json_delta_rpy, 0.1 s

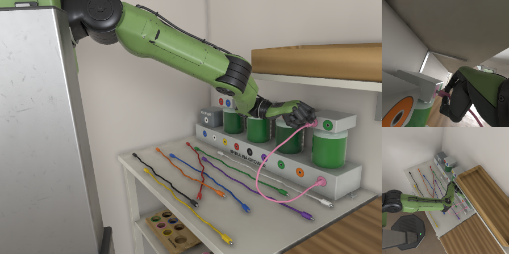R 126 -756 229, -43 -61 -67, -66 -30 69, 2, tips 17 35 106, 18 58 108, 6 46 62, -10 43 55. Base. Camera -677 -236 508, 95 -16 -28, -18 -98 -6

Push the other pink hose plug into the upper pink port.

{"arm": {"position": {"x": 1.3, "y": -0.6, "z": 0.1}, "rotation": {"roll": 0.1, "pitch": -0.1, "yaw": 0.1}, "grip": 0.00, "thumb": {"thumb_x": 1.0, "thumb_y": 3.0, "thumb_z": -3.0}, "index": {"index_x": 1.0, "index_y": -3.0, "index_z": -3.5}}}
